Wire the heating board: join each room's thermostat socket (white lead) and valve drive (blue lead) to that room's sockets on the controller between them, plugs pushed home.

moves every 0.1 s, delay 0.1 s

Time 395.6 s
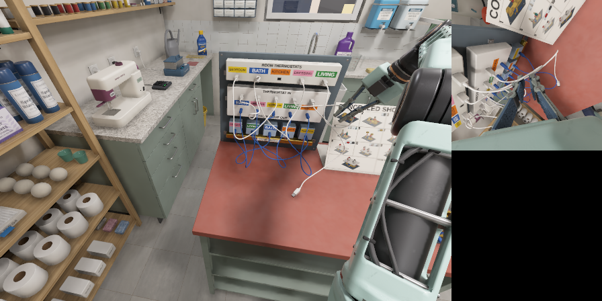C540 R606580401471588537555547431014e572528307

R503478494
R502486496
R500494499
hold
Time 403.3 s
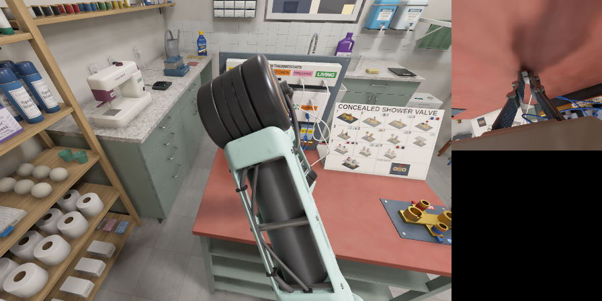C540 R570653372527582550413499549013e508526305

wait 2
R501487500
R502471499500500501500
R505468495499502502500
R509475492498503502500
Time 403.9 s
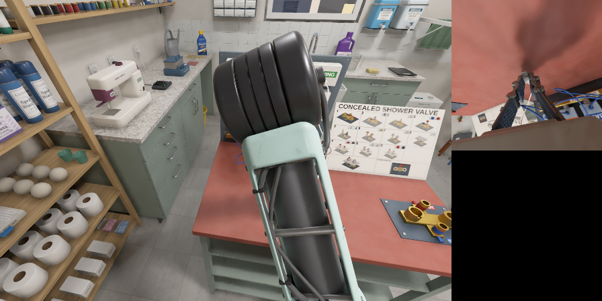C540 R571644371527583550413498550013e517516296

R511479492497503502500
R510487492496504503500
R508494493496506503500
R506500495496507503500
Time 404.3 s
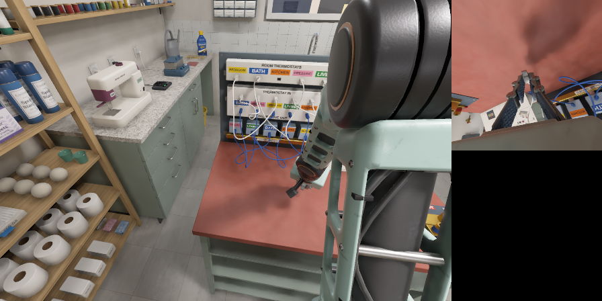C540 R575638368527586543417498556013e537509286

R504502494495506504500
R505502493495506504500
R505502493495506504500
R504502494496506504500
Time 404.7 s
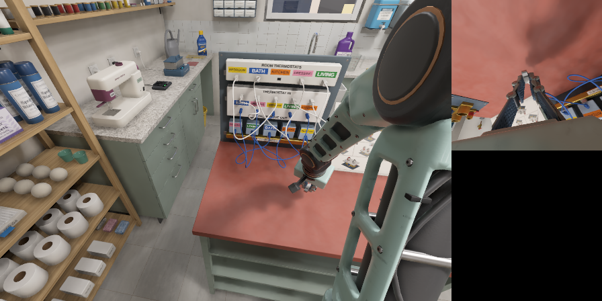C540 R578638366526590535423498564013e545508286

R510505488497512503500
R520510479498521501500
R525516474499521499500
R523522476500511498500
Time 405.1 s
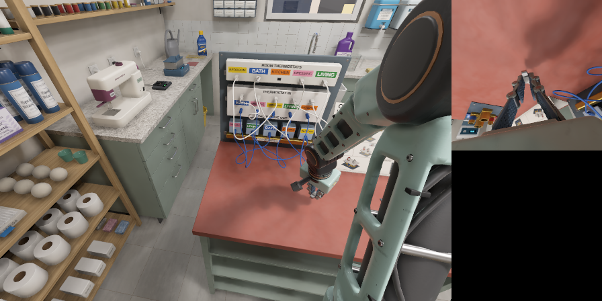C540 R585642357531592524441499581013e545509288

R516524483500503498500
R508522492500501499500
R503517498
R501510499
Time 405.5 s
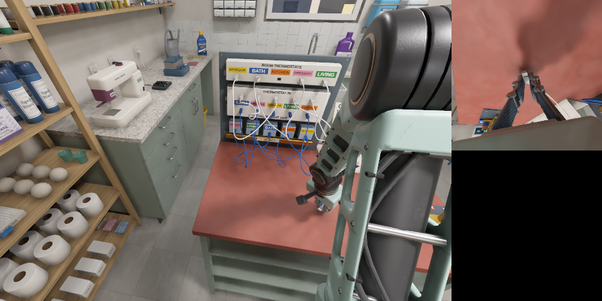C540 R590652353533591523444499583013e543513296

R501505499
R500504500500500500500
hold
hold
